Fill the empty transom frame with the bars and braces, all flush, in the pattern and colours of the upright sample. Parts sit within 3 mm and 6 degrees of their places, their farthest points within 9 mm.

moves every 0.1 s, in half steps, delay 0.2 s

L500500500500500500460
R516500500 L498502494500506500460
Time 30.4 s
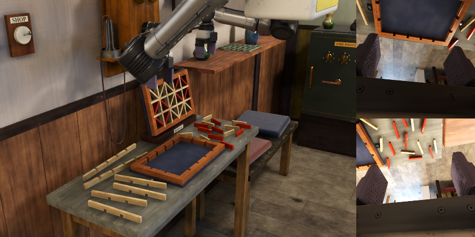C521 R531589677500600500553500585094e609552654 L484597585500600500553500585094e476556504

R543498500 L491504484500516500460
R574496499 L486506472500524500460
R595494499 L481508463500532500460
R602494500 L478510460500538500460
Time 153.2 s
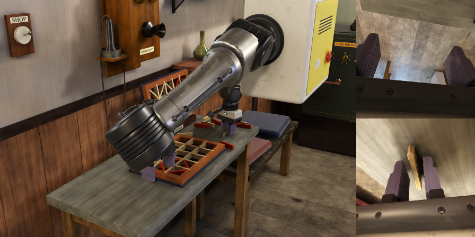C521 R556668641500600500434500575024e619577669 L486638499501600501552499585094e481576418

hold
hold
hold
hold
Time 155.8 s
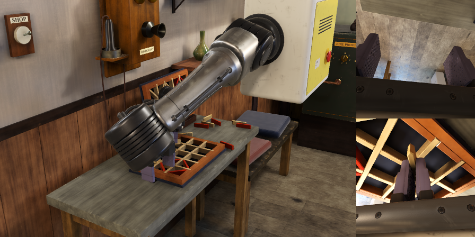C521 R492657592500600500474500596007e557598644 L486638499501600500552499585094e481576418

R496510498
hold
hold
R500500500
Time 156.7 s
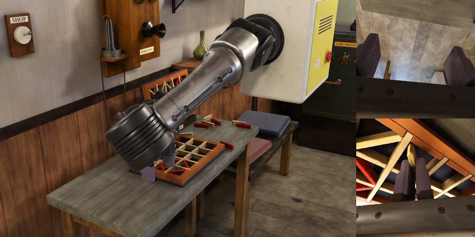C521 R489660589500600500477500597007e552600638 L486638499501600501552499585094e481576418

R499518499
R500528500
R503528500
R503524500501500499500
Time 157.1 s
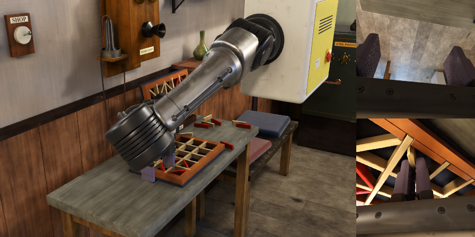C521 R489663589500600500476500597007e553601638 L486638499501600501552499585094e481576418

hold
R500504500
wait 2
R500500500500500500500
hold
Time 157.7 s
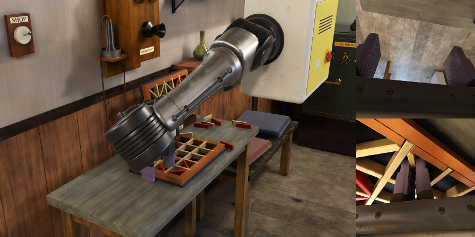C521 R489666589500600500476500597007e553602637 L486638499501600501552499585094e481576418

hold
hold
R500500500500500500510
R500500500500500500504
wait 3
R500500500
hold
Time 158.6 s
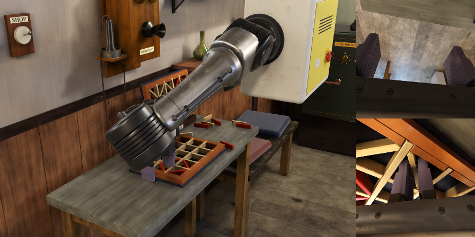C521 R489666589500600500476500597011e553602637 L486638499501600501552499585094e481576418

hold
R500476500
R501454504
R511460530500502500500
R525482558500504500500
R536494580
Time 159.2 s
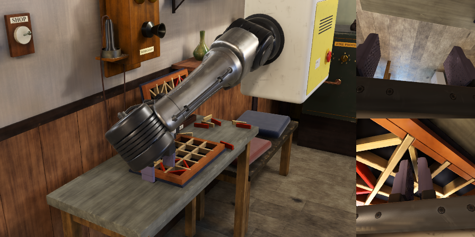C521 R489661589500600500476500597011e553601638 L486638499501600501552499585094e481576418

R541498589500504500500
R541500592
R540500593500504500500e559474552
R541500595
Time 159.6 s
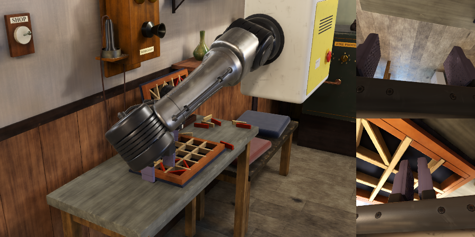C521 R496658604500600500479500598011e563598648 L486638499501600501552499585094e481576418

R540500593500504500500
R537504587
R532508576500504500500
R525514555
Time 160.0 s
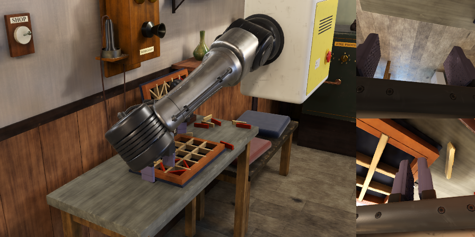C521 R504658624500600500481500598011e576592658 L486638499501600501552499585094e481576418

R516516534
R506512513
R501504504
hold
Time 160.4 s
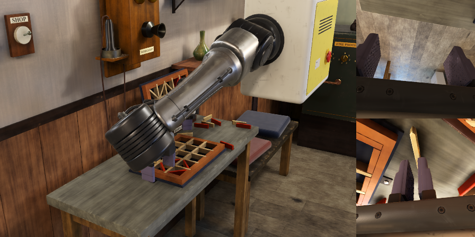C521 R510661637500600500483500599011e584590662 L486638499501600501552499585094e481576418

hold
R496504498501500499513
R493508498
R490510498
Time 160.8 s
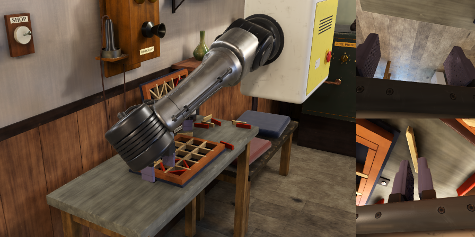C521 R510661637500600500483500599011e584590662 L486638499501600501552499585094e481576418

R490512498
R490512498500498500500
R493510498
R496514498
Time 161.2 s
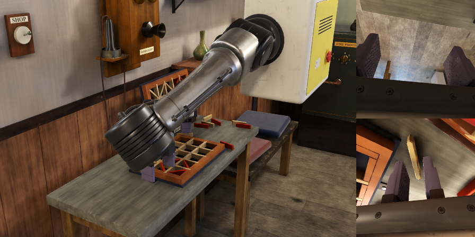C521 R508663637500600500483500599024e582592661 L486638499501600501552499585094e481576418

R499520499
R500514500
hold
hold
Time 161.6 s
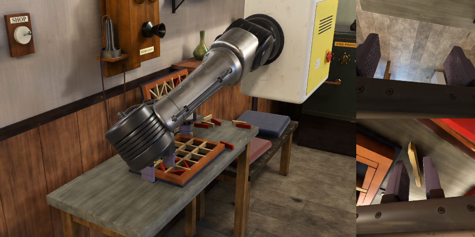C521 R507667637500600500482500598024e581593660 L486638499501600501552499585094e481576418

hold
hold
R500500500500500500476
hold
R500500500
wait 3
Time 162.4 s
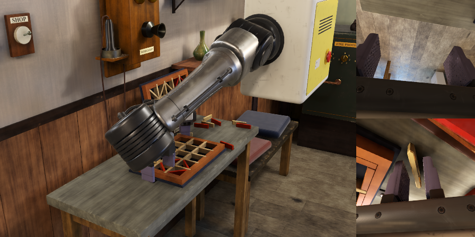C521 R507667637500600500482500598024e581593659 L486638499501600501552499585094e481576418

hold
hold
hold
hold
R500470500
